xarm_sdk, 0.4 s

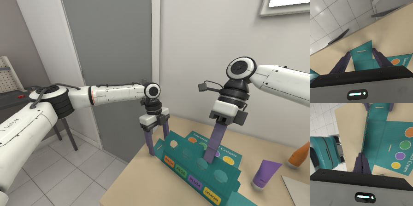R 432 -8 980, -38 13 -92, 86 -31 -40, 1. L 501 178 874, -7 -19 -98, 94 -35 0, 88. Base. Camera 154 39 1271, 81 38 -44, 43 -90 0
right.set_servo_cartesian([432.0, -8.1, 979.7, -156.2, 0.4, 70.6])
right.set_gripper_position(7)
left.set_servo_cartesian([500.8, 178.4, 874.3, 179.9, 11.9, 69.7])
left.set_gripper_position(583)
base.move(0.0, 0.0, 0.0)

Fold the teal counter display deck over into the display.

right.set_servo_cartesian([413.0, -1.1, 975.3, -153.5, 0.0, 70.6])
right.set_gripper_position(3)
left.set_servo_cartesian([500.3, 178.7, 874.3, 180.2, 12.0, 69.6])
left.set_gripper_position(543)
base.move(-0.2, 0.0, 0.0)
